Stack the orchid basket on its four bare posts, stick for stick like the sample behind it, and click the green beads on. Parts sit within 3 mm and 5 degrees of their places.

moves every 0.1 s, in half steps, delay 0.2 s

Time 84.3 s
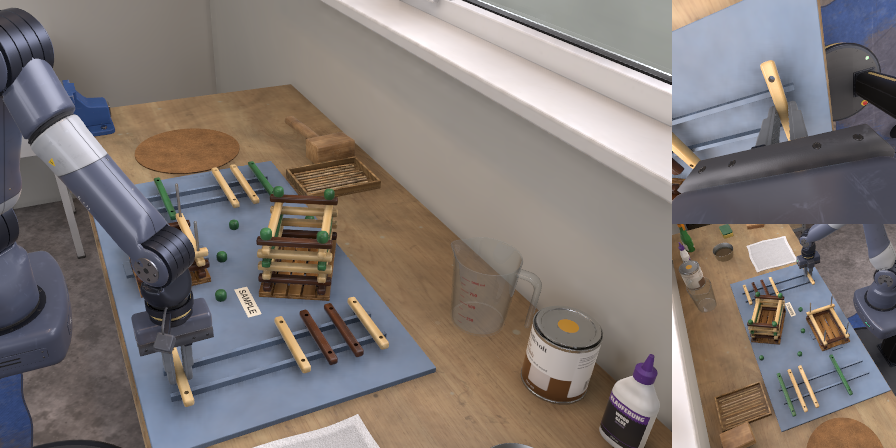C531 R445688438500600500408500460015e393564461

R483428539502532500500
R480434555500534500500
R475444568500536500500
R472454574502536500500
R472460580502538500500
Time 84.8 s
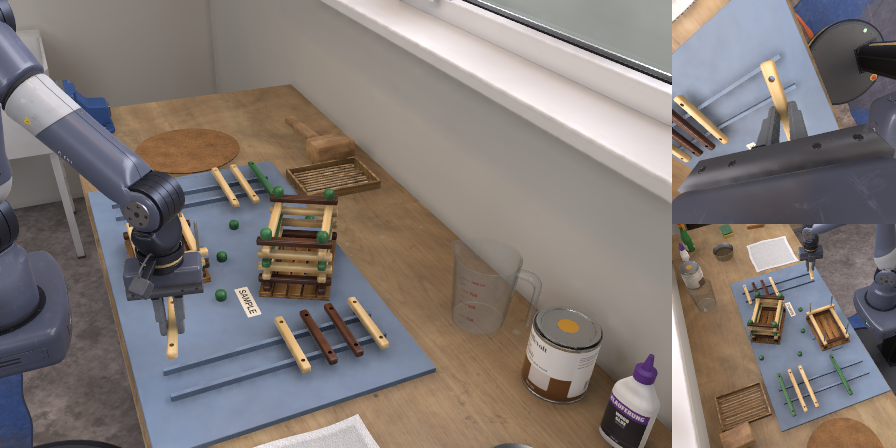C531 R440668453501600499400500491015e376557471

R472464582502538500500
R470470583502536500500
R469476585502536500500
R469480587502538500500
R468482589502538500500
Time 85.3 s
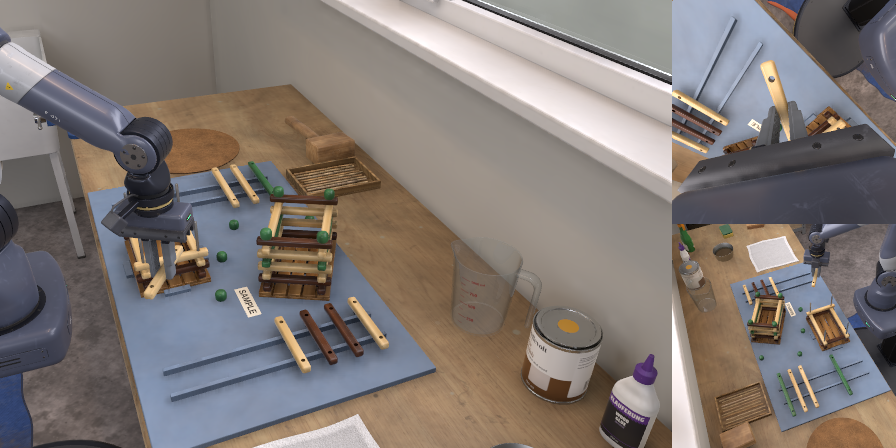C531 R433659475500600499403501526015e361554478

R468484589502536500500
R469488587504536501500
R470490590504538501500
R471492588502536500500
R470494590502536500500
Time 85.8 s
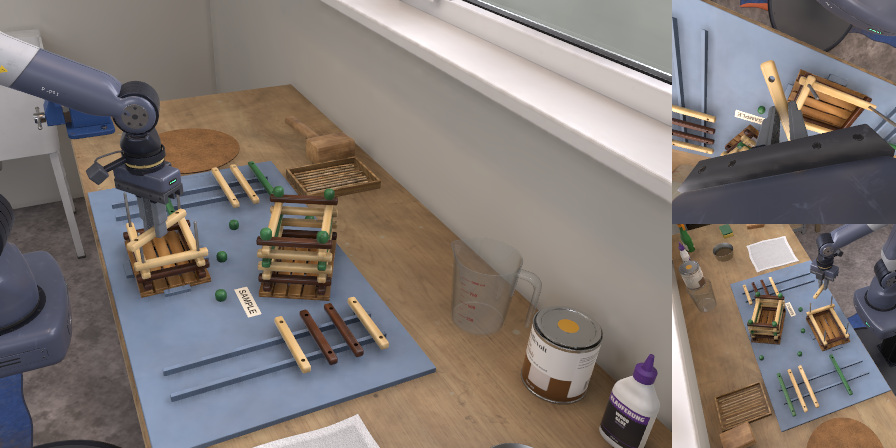C531 R426656497500600500416500555015e353554478

R468496591502538500500
R468500591502538500500
R470502590502536500500
R471504584502534500500
R473508576502532500500
